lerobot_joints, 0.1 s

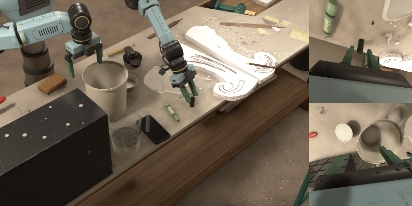R joints 90 14 -81 81 -91 99 -114, 485 -32 1018, 0 0 -100, 0 100 0, 110. L joints 77 24 -106 40 -101 42 -142, 693 320 808, 49 10 -86, -18 98 1, 38. Torso joints 277. Camera 1531 -655 1975, -53 49 -69, 67 75 1
{"right_j1.pos": 90.4, "right_j2.pos": 14.3, "right_j3.pos": -81.3, "right_j4.pos": 80.5, "right_j5.pos": -91.0, "right_j6.pos": 98.7, "right_j7.pos": -113.7, "right_grip.pos": 100, "left_j1.pos": 76.9, "left_j2.pos": 24.2, "left_j3.pos": -105.6, "left_j4.pos": 39.8, "left_j5.pos": -101.2, "left_j6.pos": 41.6, "left_j7.pos": -142.4, "left_grip.pos": 35, "t1.pos": 276.6}

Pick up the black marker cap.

{"right_j1.pos": 90.4, "right_j2.pos": 14.3, "right_j3.pos": -81.3, "right_j4.pos": 80.6, "right_j5.pos": -91.0, "right_j6.pos": 98.7, "right_j7.pos": -113.7, "right_grip.pos": 100, "left_j1.pos": 76.0, "left_j2.pos": 23.0, "left_j3.pos": -105.0, "left_j4.pos": 37.1, "left_j5.pos": -100.3, "left_j6.pos": 41.2, "left_j7.pos": -144.2, "left_grip.pos": 32, "t1.pos": 276.6}
